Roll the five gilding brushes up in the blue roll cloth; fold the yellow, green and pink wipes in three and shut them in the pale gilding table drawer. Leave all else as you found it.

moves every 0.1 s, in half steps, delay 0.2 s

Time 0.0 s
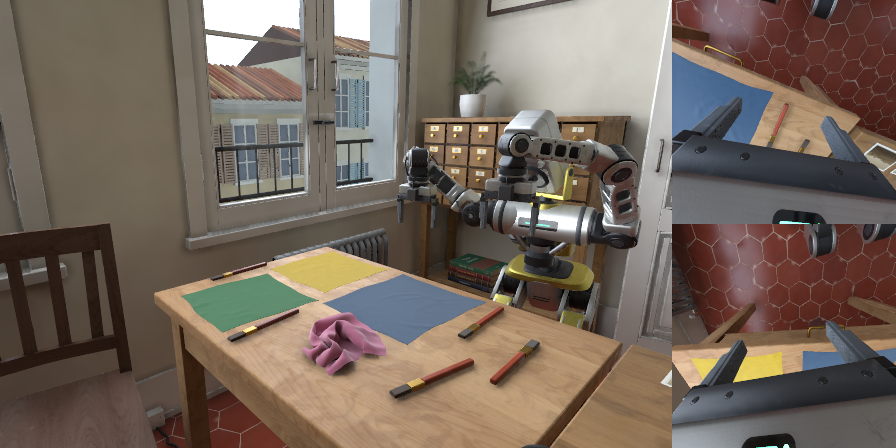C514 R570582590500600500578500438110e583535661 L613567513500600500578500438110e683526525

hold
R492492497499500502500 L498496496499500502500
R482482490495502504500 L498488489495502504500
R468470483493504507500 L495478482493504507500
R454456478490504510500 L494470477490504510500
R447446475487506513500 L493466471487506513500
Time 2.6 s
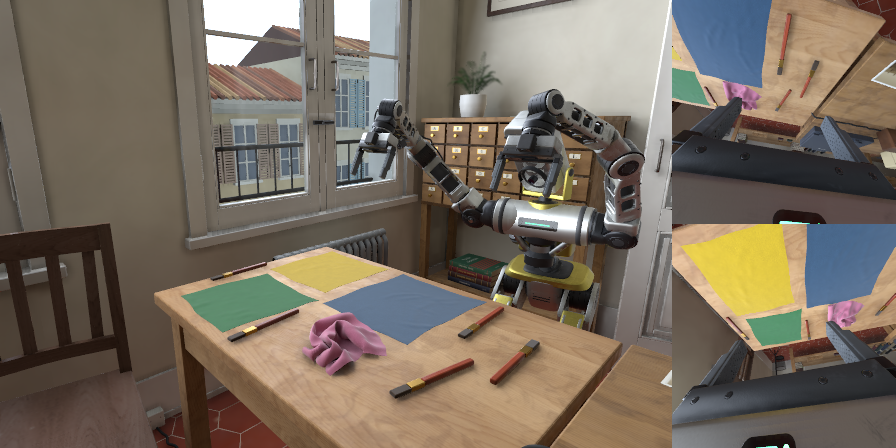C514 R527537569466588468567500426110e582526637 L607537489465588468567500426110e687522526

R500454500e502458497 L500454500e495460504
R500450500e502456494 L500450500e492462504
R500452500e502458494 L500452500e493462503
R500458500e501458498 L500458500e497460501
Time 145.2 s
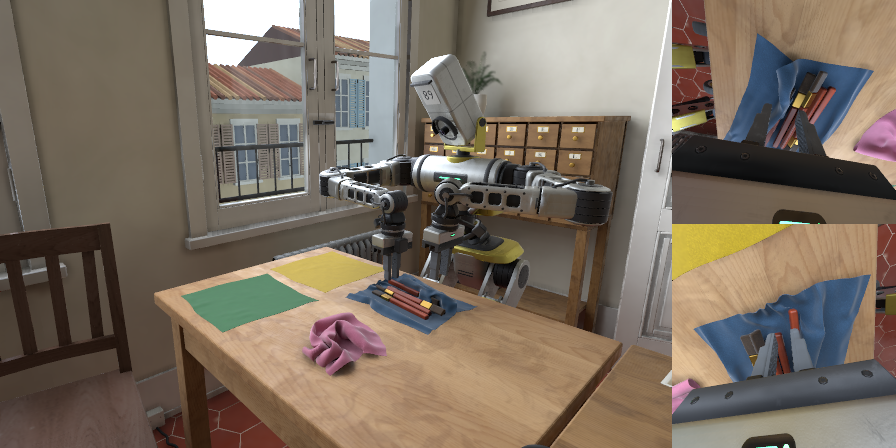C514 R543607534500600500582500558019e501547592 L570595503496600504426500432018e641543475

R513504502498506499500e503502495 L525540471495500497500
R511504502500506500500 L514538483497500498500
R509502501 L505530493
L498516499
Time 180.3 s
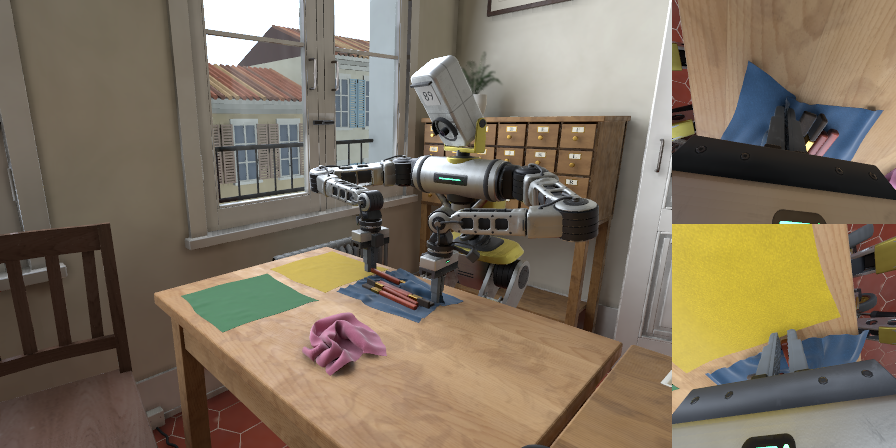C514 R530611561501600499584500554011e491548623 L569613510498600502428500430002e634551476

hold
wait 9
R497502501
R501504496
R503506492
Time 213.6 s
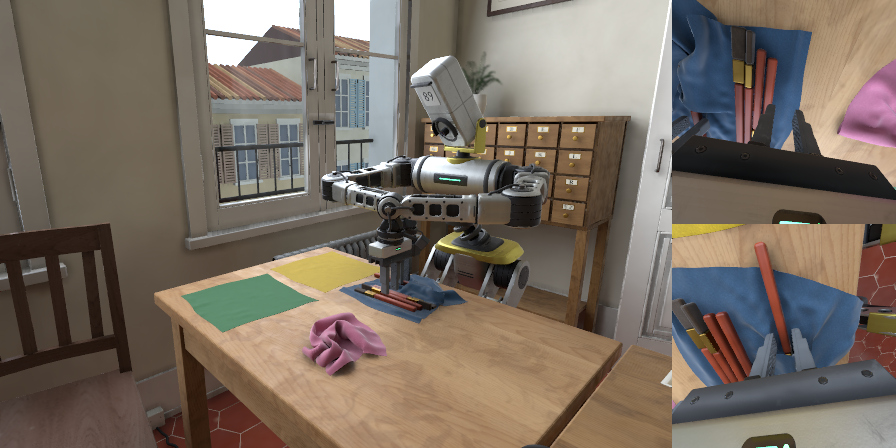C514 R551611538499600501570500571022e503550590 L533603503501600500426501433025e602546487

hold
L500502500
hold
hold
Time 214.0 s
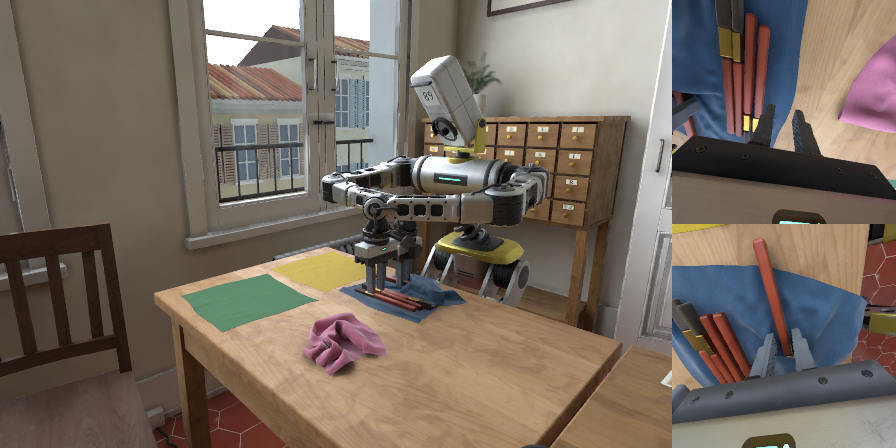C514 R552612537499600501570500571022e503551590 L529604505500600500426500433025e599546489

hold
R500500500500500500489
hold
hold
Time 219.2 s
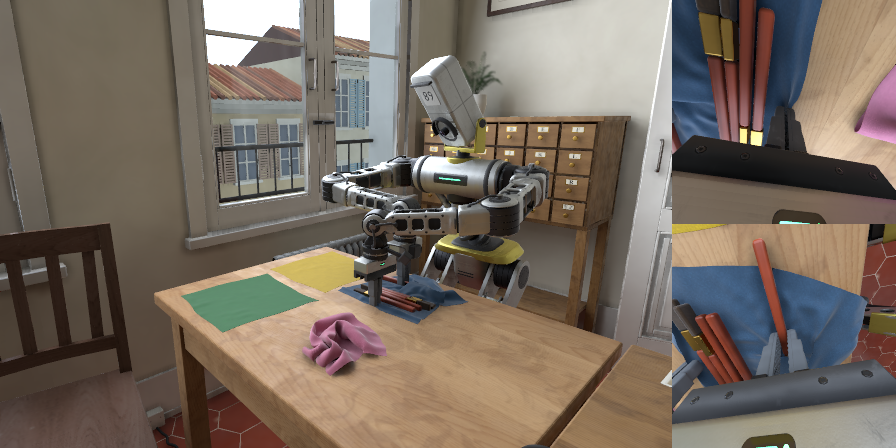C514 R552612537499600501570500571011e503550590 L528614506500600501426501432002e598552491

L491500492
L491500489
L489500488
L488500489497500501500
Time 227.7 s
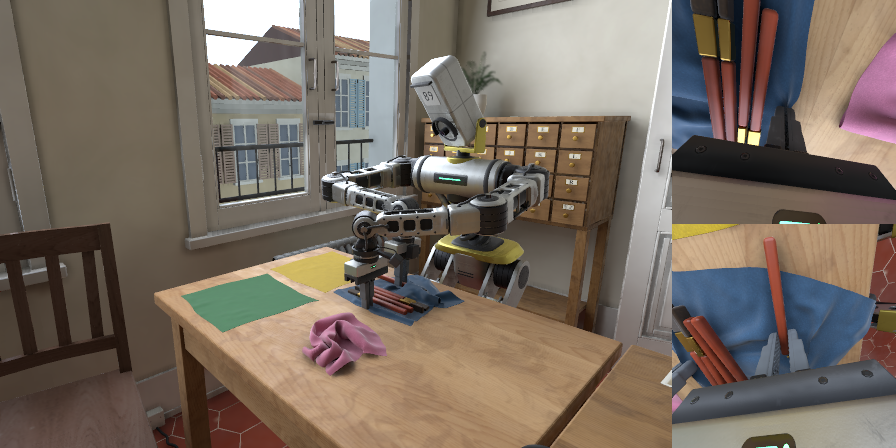C514 R550612536497600499572503569013e503550590 L523614502503600502426504433002e593552495

L483494476
R517502514505494493492 L481496478
R517502514505494493492 L481496478
R519502515505492493491 L483496476
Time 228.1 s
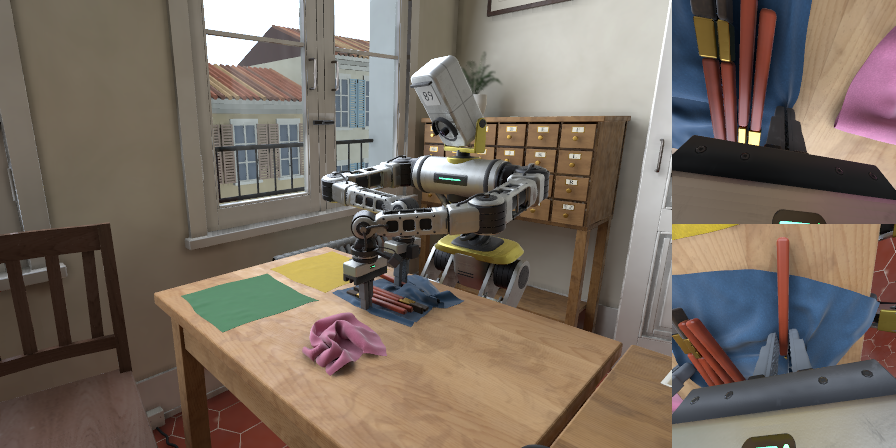C514 R549612536497600499572503569017e503550590 L522613501503600503426504433002e592552496

R520502514506492495491 L481496475
R520502514506492495490 L481496475
R520502516505492493490 L483496476
R520502516506492492490 L484496477
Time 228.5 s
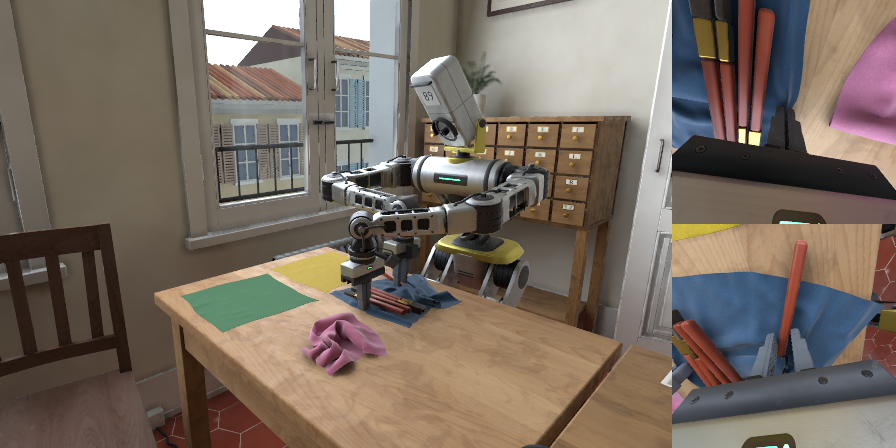C514 R549612535497600499572503569021e503550590 L520613499504600503426505433002e590552497

R520504516507492493490 L485496480
hold
hold
R520502514
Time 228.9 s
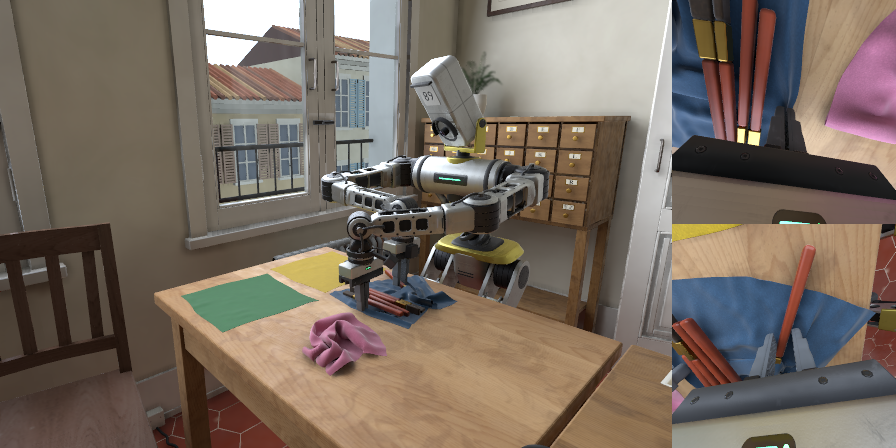C514 R549612536497600498572503569024e503550590 L520613499504600503426505433002e589552498

hold
hold
hold
R514502507502492497500
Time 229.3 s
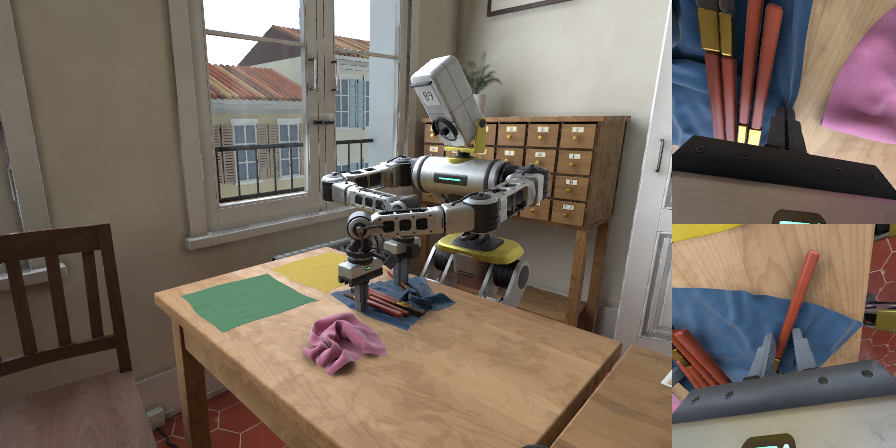C514 R550612537498600500573501569024e503550590 L519613497503600501426503433002e590552498

hold
hold
R506502502502494497490
R506502502501494498490
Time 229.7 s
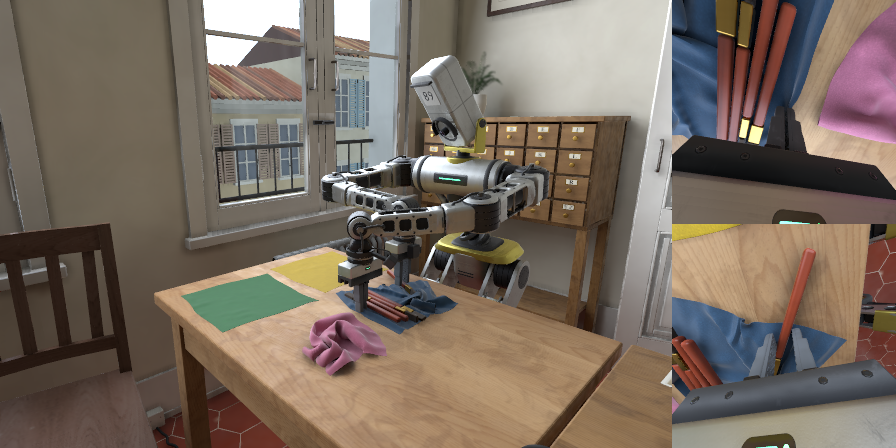C514 R551612537499600500572501569021e503550590 L519613497502600500426501433002e590552498

R503500502501496498491
R502500501501498498493
R500500500500498500494
R500500500500498500494
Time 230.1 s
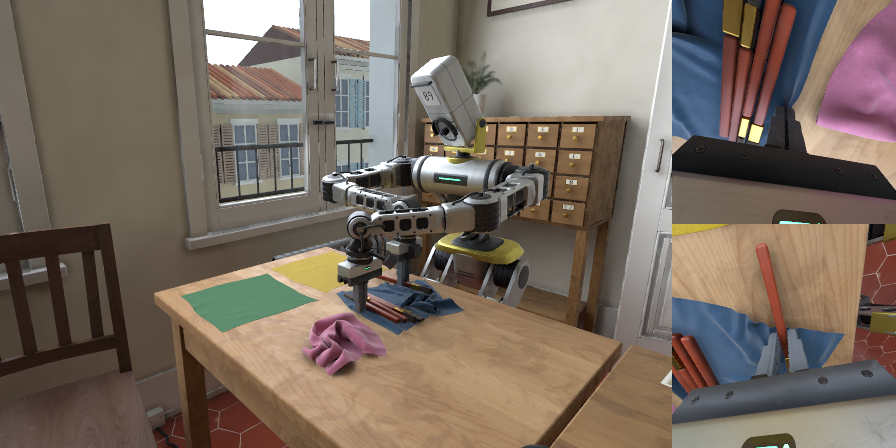C514 R552612538500600501571499571012e503551590 L518613496501600500426500433002e590551498

R500500500500500500494
hold
hold
hold
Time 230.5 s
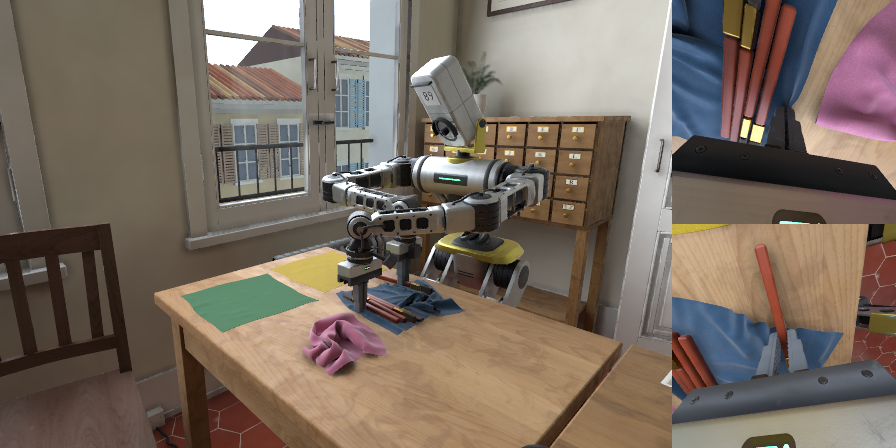C514 R552612538500600501570499571011e503551590 L518613496501600500426500433002e590551498

R497500501
R494498505
R492498509
R490498508
R493496507e494490508
R493496507
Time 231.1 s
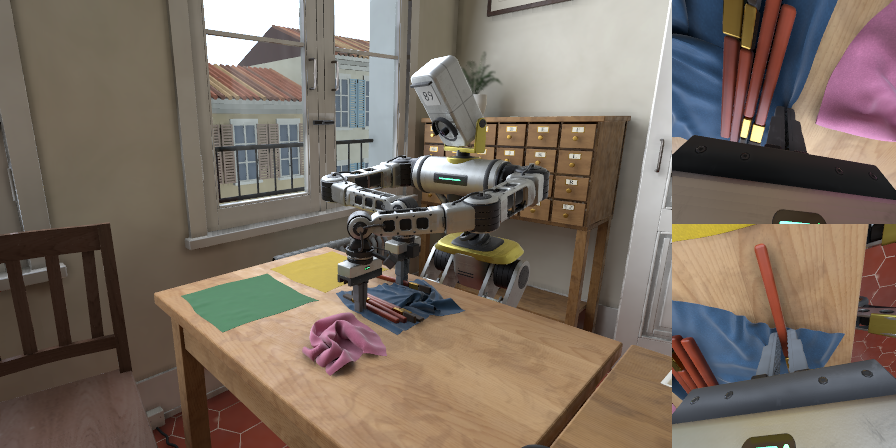C514 R550612539500600501570500571011e502550592 L518613496501600500426500433002e590551498

R493498507
R492498509
R492496509
R493498507
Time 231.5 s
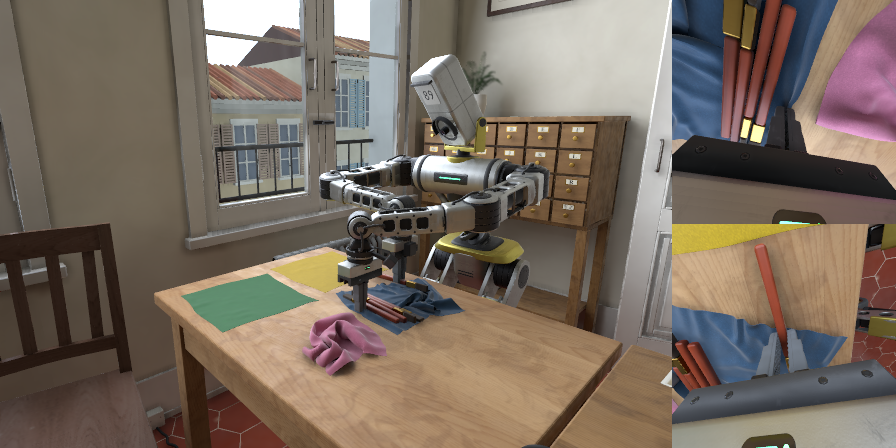C514 R549611540500600501570500571011e501549594 L518613496501600500426500433002e590551498

R493498507
R493498510
R493498510
R493498507
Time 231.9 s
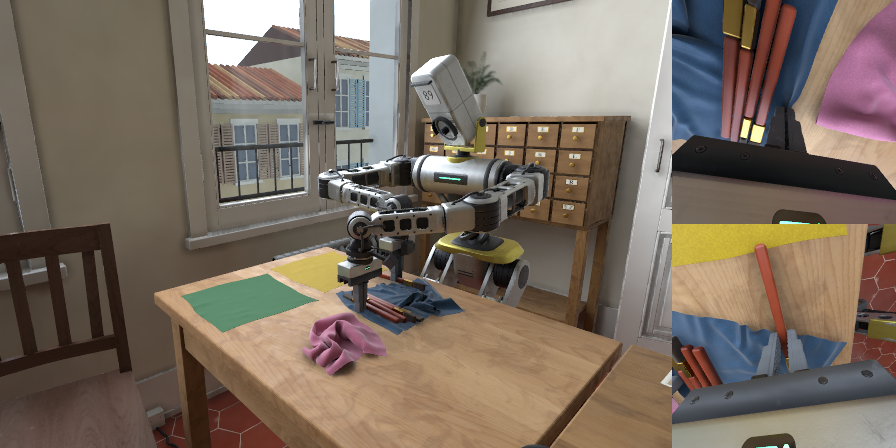C514 R547610542500600501570500571011e499549596 L518613496501600500426500433002e590551498

R491498506
R492500509
R493500510
R493500507
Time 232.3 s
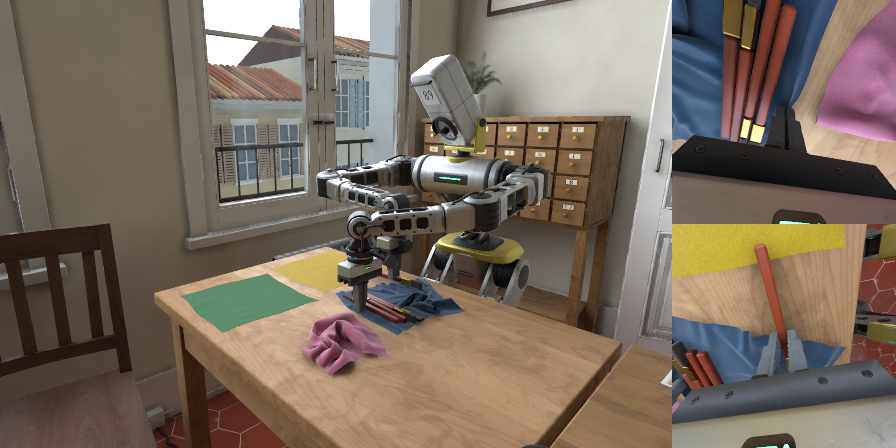C514 R545610544500600501570499571011e498548598 L518613496501600500426500433002e590551498

R493500507
R492500509
R492500509
R493500507
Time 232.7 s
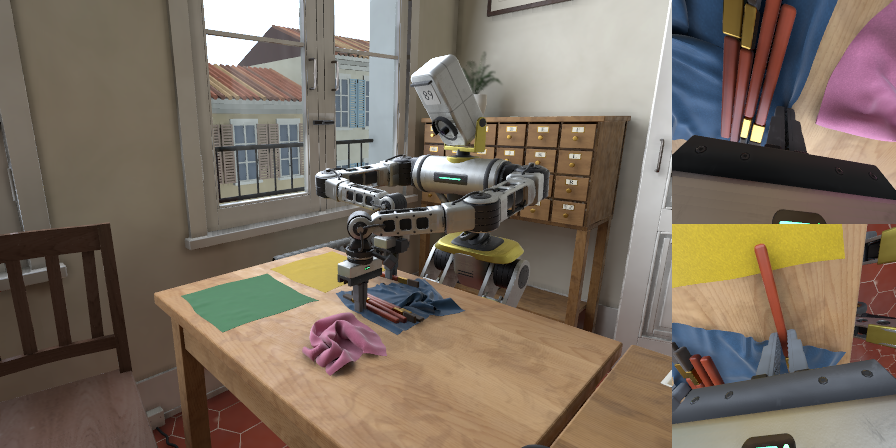C514 R543610546500600501570500571011e497548600 L518613496501600500426500433002e590551498

R493500507
R492500509
R492500509
R492500509
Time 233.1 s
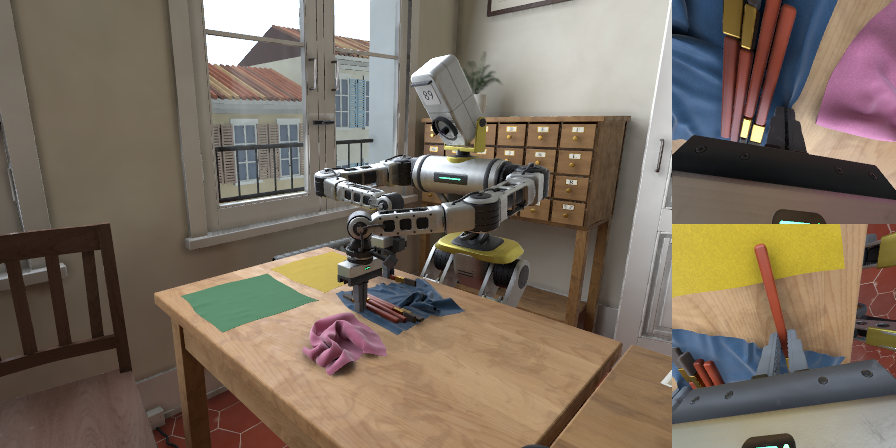C514 R542610547500600501570500571011e496548603 L518613496501600500426500433002e590551498

R493500507
R494500508
R493500510
R493500507
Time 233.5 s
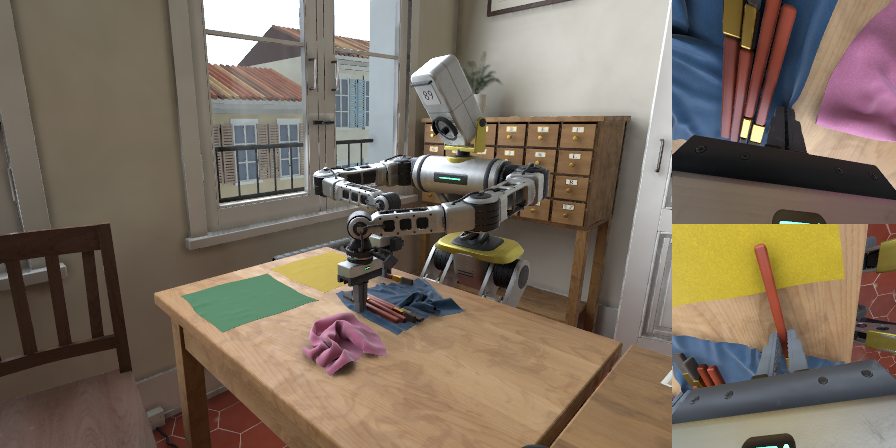C514 R540610549500600501570500571011e495548605 L518613496501600500426500433002e590551498

hold
hold
R500500500 L500500500500500500518
hold
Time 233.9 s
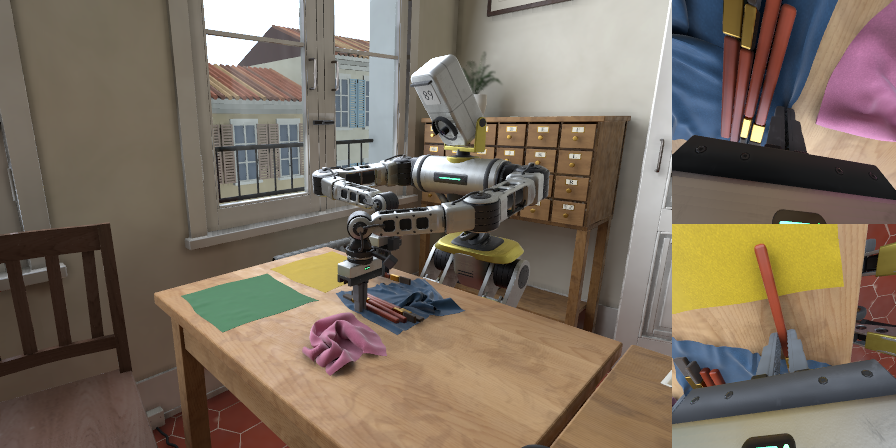C514 R539610550500600501570499571011e495548606 L518613496501600500426500433002e590551498

hold
hold
hold
hold
R499488502 L500482500
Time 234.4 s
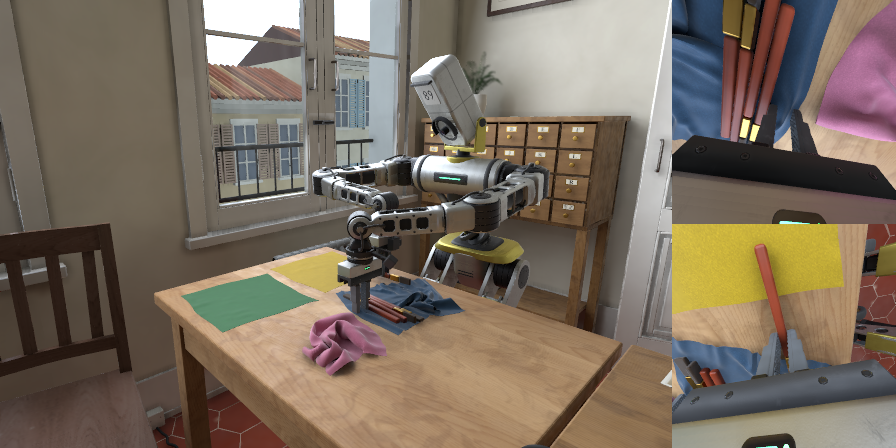C514 R539610550500600501570499571011e495548606 L518613496501600500426500433020e590551498

R496476502 L501462498502500501504
R492470497 L508448496
R488468489500504500500 L517446492
R484472477500512500500 L541458482e540476462
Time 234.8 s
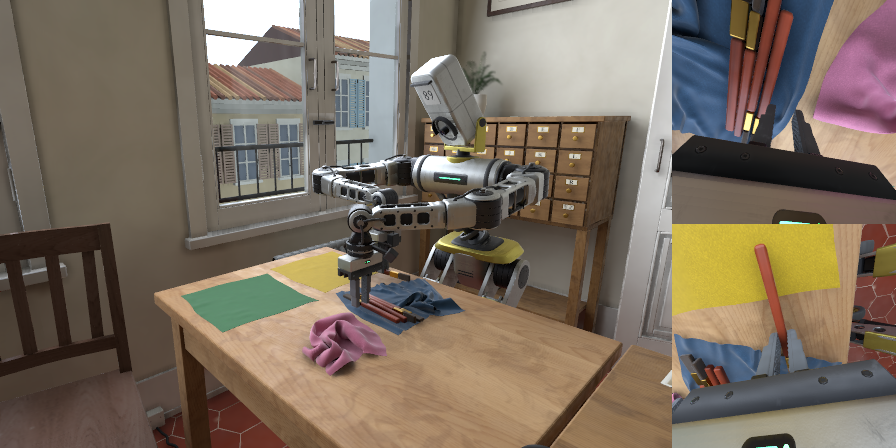C514 R538606550500600501570500571011e495546607 L519606496500600501426500433024e591548496

R482478466500516500500 L565474469500500500503e565484448
R483486457500514500500 L578486461e577490444
R486494449e510494468 L580492461500500500500
R490496444500502500500 L583492460
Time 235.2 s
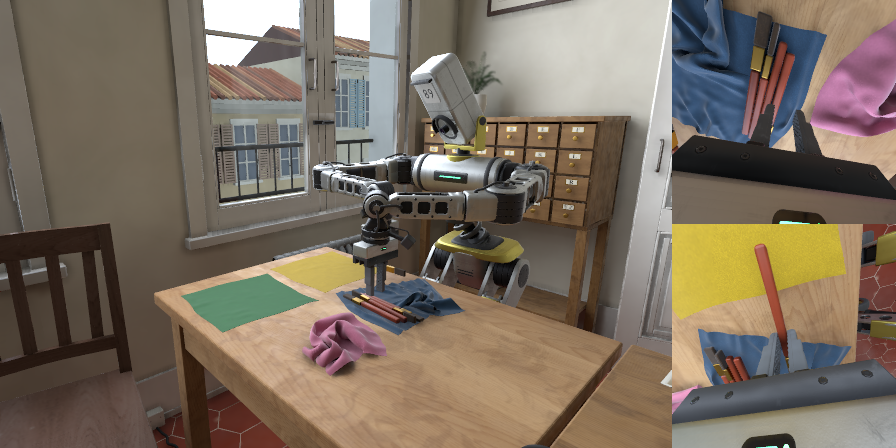C514 R534601543500600501577499564011e496544604 L532599490499600500426500433027e604544486

R490496440 L583490460500500500503
R492502441 L583496465
R494502442 L583496472
R494500442 L585496493
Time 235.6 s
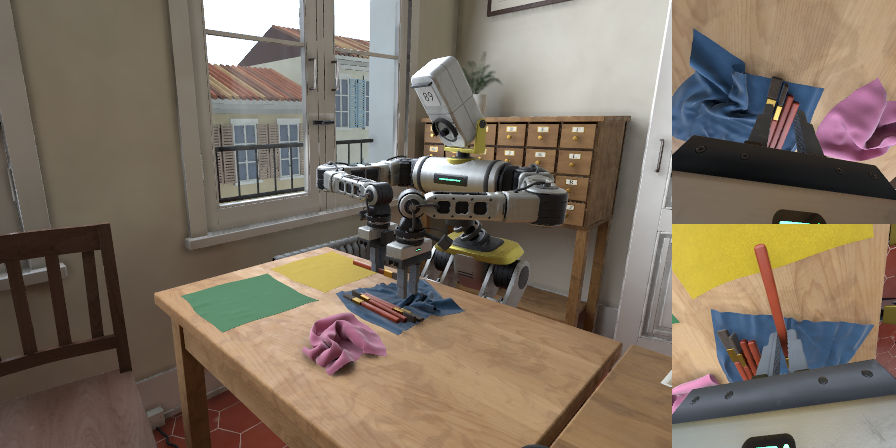C514 R532601531500600502578499563011e500543594 L550597482499600500426499433030e622544478

R495500441 L585498515
R498502443 L584498529
R501504442 L584500536501500498504e577492497
R504506442 L584500541
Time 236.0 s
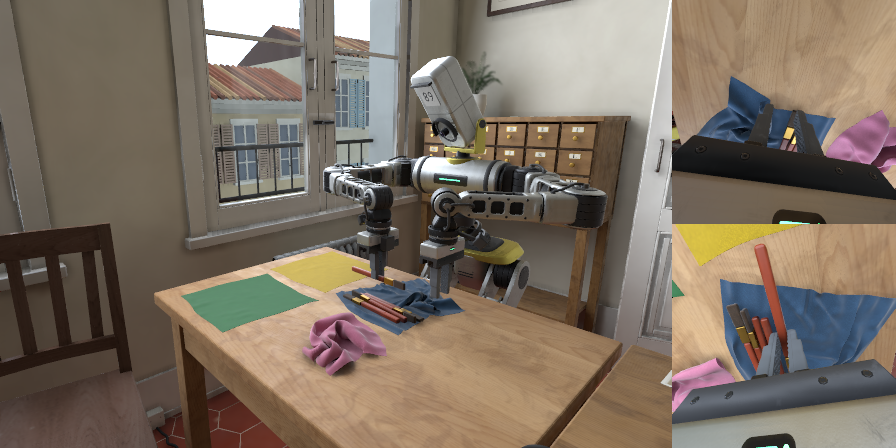C514 R531601518500600502578499563011e506544584 L569597484499600500426499433030e641544475

R507508444 L581500541
R508508450 L567504544
R508506457 L547506544
R505506467 L529506539
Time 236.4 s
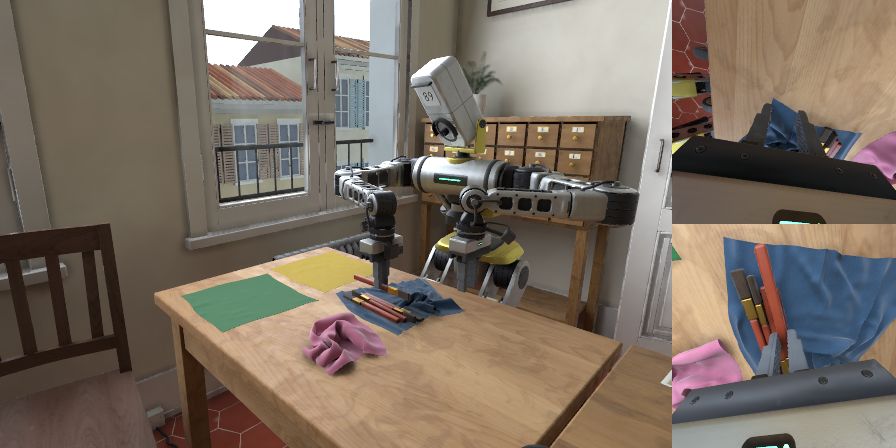C514 R533602506500600502578499563011e515545575 L586597493499600500426499433034e656543476

R504504476 L515504532
L505502518
R499500497
hold
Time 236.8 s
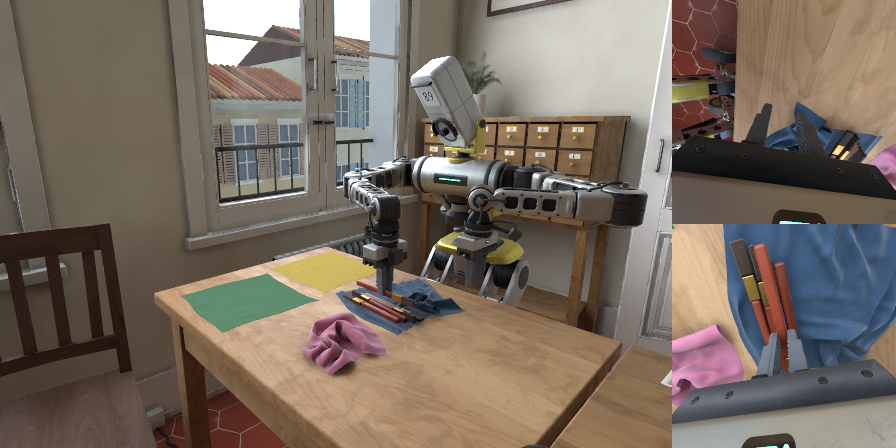C514 R534603500500600501578499563011e521546570 L590598500499600500426499433034e659544477

hold
L483502486500502500495
R497500501 L464502471500502500487
R492502502 L447504457500504500500
R491502503500502500500 L436504449500504500491
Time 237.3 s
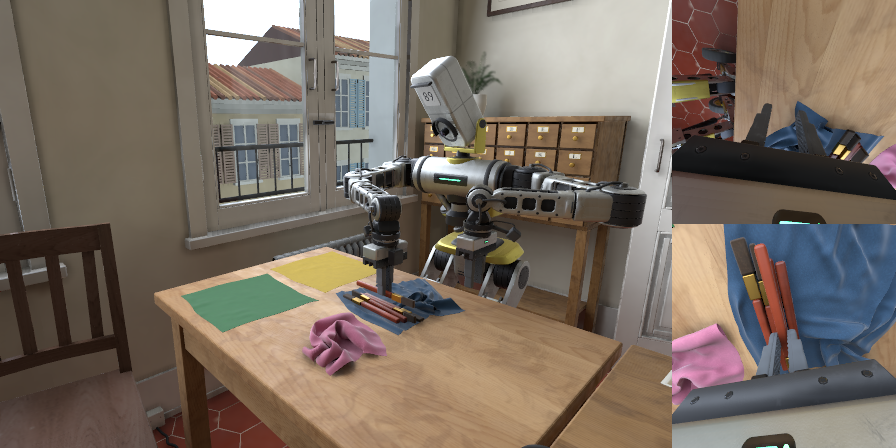C514 R534603500500600501578499563011e520546571 L587598498500600500426500433021e655544476

R492502504 L429504444500504500500e440498495
R492502504 L428506443500504500500e436496497
R491502503 L429516449499504502500
R491502503e496494502 L430526454
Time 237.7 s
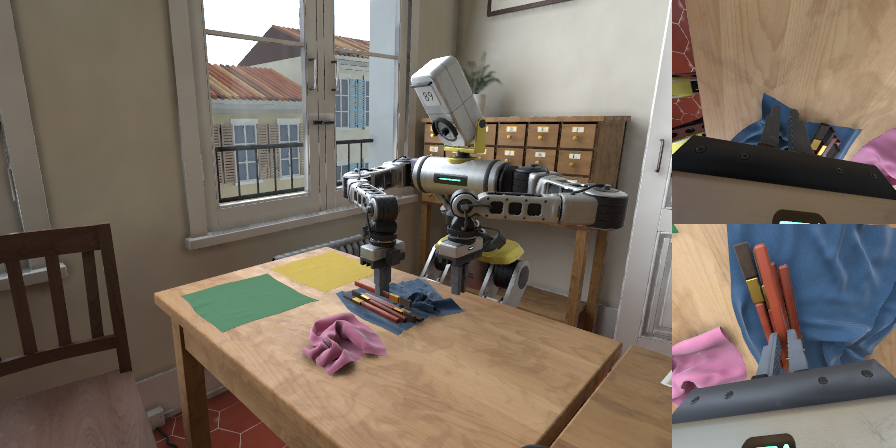C514 R532604501500600501578499562011e519546571 L573599486500600501424501435012e643544475

R493500503 L434538462
R493502503 L443548473499500502503
R493504503 L463550487
R495500504 L484540499
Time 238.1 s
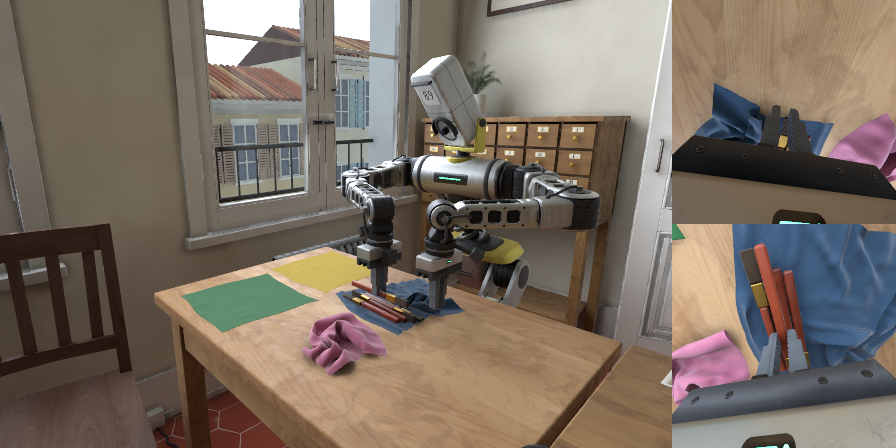C514 R530604502500600501578499562011e518545572 L558606477500600501423500437012e629547477

L496522502497500501495
L500508500
L500500500500500500500
hold
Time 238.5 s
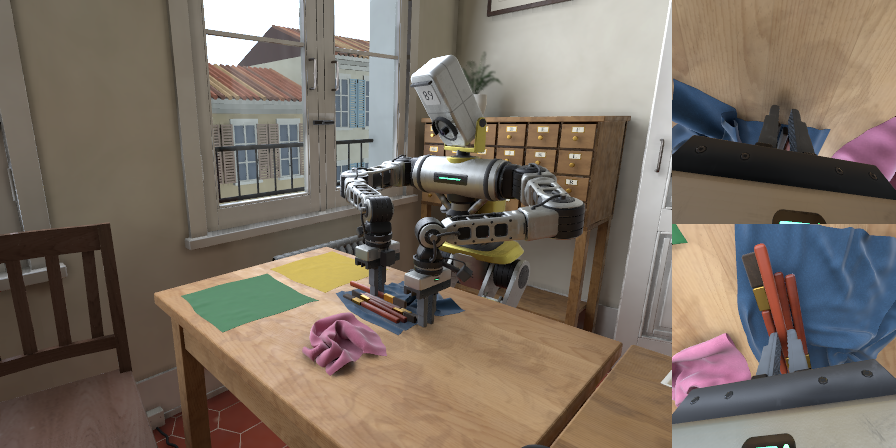C514 R529604502500600501578499562011e518545573 L555613476500600500423500437009e627550477

hold
hold
L497500505
L494500508
L491500513
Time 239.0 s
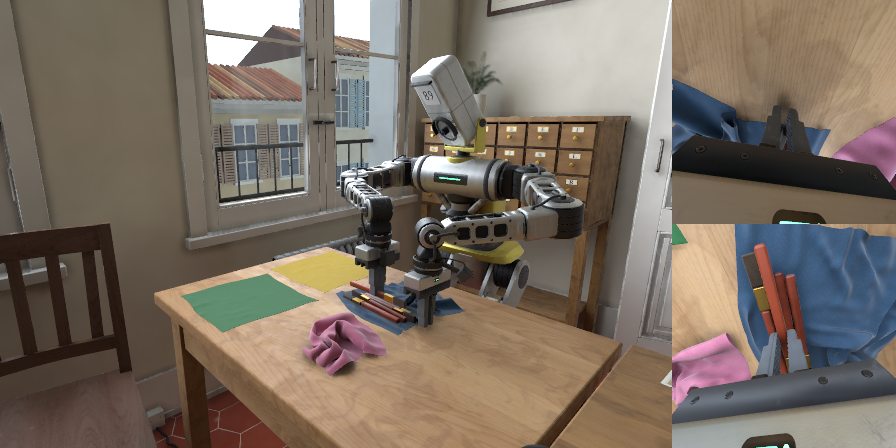C514 R529604502500600501578499562011e518545573 L555613476500600500423500437009e627550477

L487500515
L486500517
L486500517
L488500518
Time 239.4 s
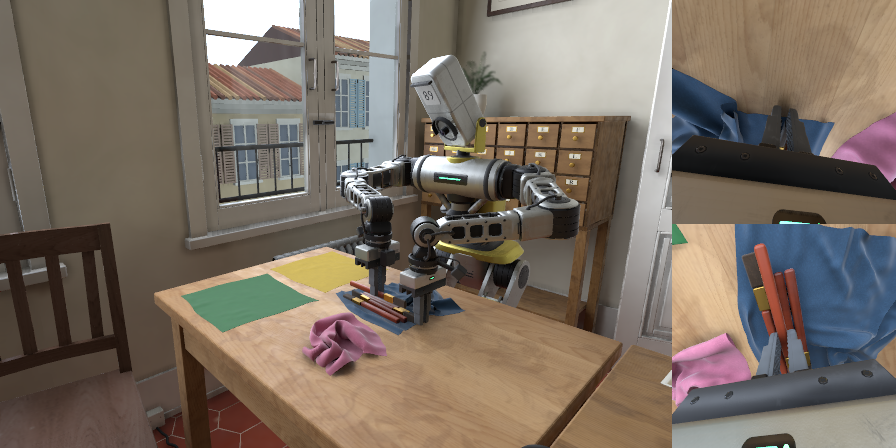C514 R529604502500600501578499562011e518545573 L552613480500600500423500437009e624550478

L487500515
L489500512
L494500508
L497500505
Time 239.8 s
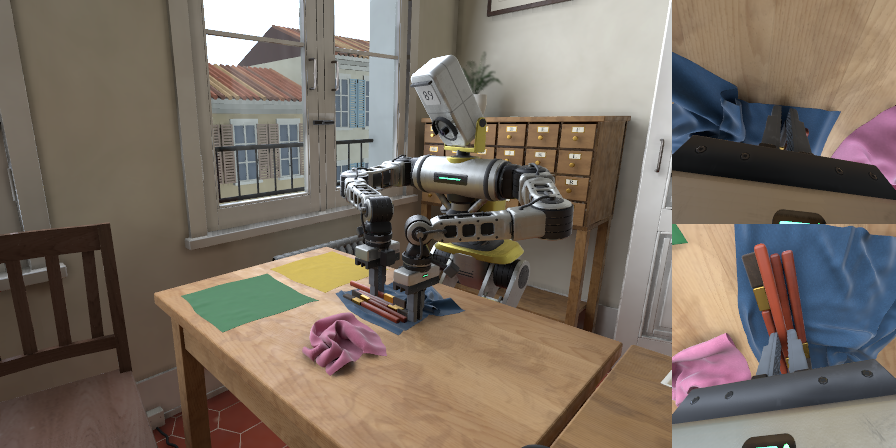C514 R529604502500600501578499562011e518545573 L549613483500600500423500437009e621551479

hold
hold
hold
hold
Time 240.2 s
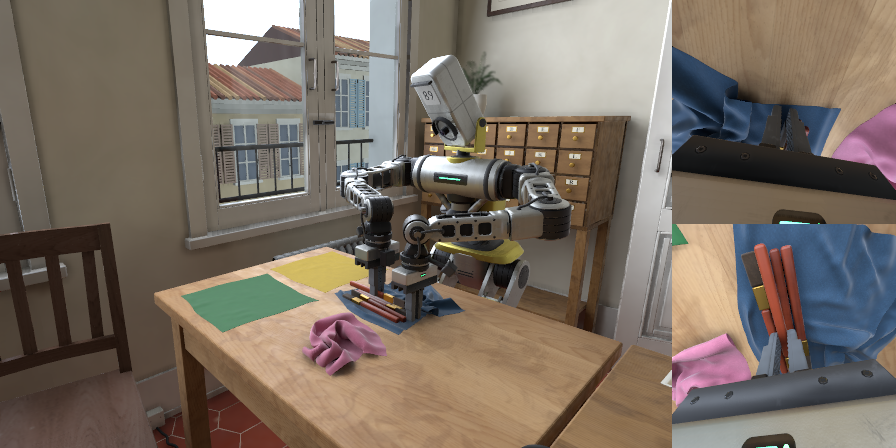C514 R529604502500600501578499562011e518545573 L549613483500600500423500436009e621551479

L500500500
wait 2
R501502498 L510486490500500500504
R501504498 L524470480500500500512
R500508500 L536452483500502500500
R499510502 L544442496500506500507
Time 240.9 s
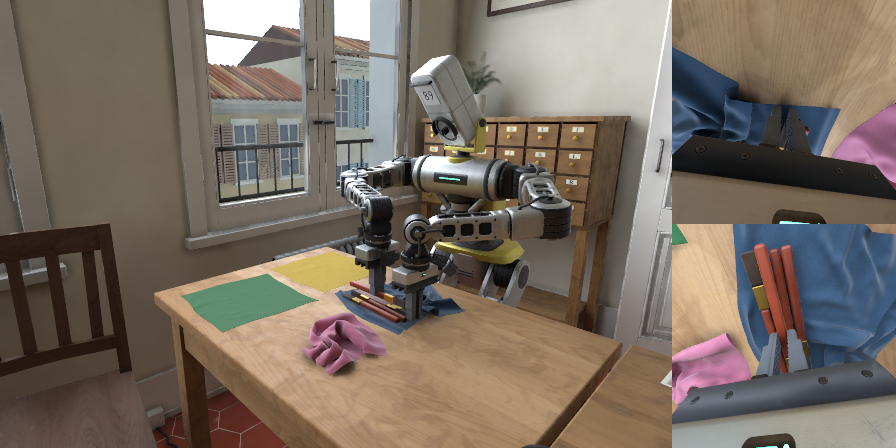C514 R529605502500600501578499562011e518545572 L551610482500600500423500437022e624549478

R499510502 L563454514500510500500
R500510500 L579478533501514498500e573486489
R500510500 L577496550501514498500e568490493
R500508500 L565504561500514500500
